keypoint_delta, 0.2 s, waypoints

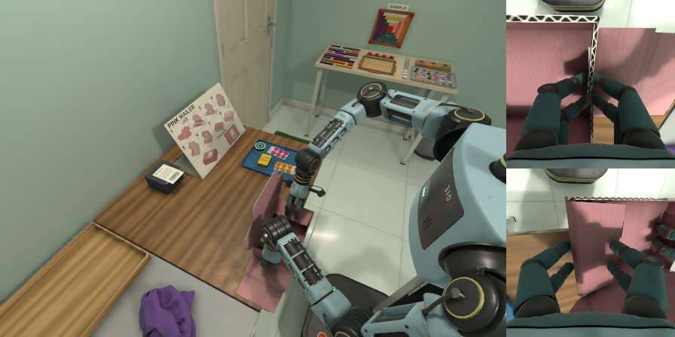R 164 805 547, -12 96 -26, -42 -29 -86, 52, tips 18 -34 132, 19 34 131, -19 34 131, -19 -35 131. L 72 857 362, 0 100 0, -44 0 -90, 0, tips 18 4 130, 19 -8 130, -19 -4 130, -19 8 130. Base. Camera 1636, 0 72 69, 100 0 0

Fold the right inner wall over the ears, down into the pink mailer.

R487504476522494544523526547t500501499i500500500m500500500r500500499 L500503500501500499501500499t500476484i499536471m500536471r499464472 B500500500
